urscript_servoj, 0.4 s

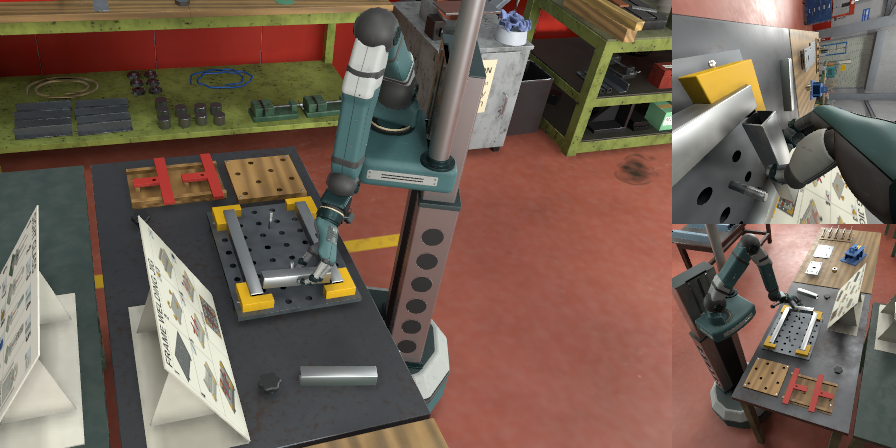R joints -71 39 132 -42 -55, 245 467 86, 60 22 -77, -36 93 -1, 24, tips 15 25 124, 24 65 125, 7 64 125. Torso joints 696. Base. Camera 206 1688 1196, -2 -79 -61, -99 -6 10
servoj([-1.2310, 0.6752, 2.2952, -0.7309, -0.9588])
rq_move(191)
set_thumb([0.015, 0.025, 0.124])
set_index([0.024, 0.065, 0.125])
set_middle([0.007, 0.064, 0.125])
set_torso([0.696])
set_base([0.000, 0.000, 0.0000])

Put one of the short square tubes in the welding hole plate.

servoj([-1.2390, 0.6858, 2.2947, -0.7240, -0.9542])
rq_move(230)
set_thumb([0.018, 0.052, 0.115])
set_index([0.022, 0.054, 0.121])
set_middle([0.005, 0.047, 0.116])
set_base([0.000, 0.000, -0.0001])
